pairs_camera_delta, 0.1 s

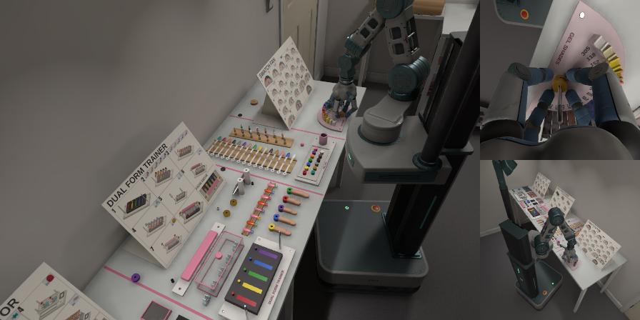R 479 -225 1511, 10 73 68, -71 -43 56, 35, tips 0 -27 158, 27 0 158, 0 27 157, -27 0 158. Base. Camera 1721, -10 -73 -68

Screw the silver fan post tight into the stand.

position x=+0 y=+0 z=+0 rotation rx=-2.3 ry=-18.7 rz=-18.0 grip=-1 thumb thumb_x=+0 thumb_y=+0 thumb_z=+0 index index_x=+0 index_y=+0 index_z=+0 middle middle_x=+0 middle_y=+0 middle_z=+0 ring ring_x=+0 ring_y=+0 ring_z=+0 | base forward=+0 left=+0 turn_left=+0.0
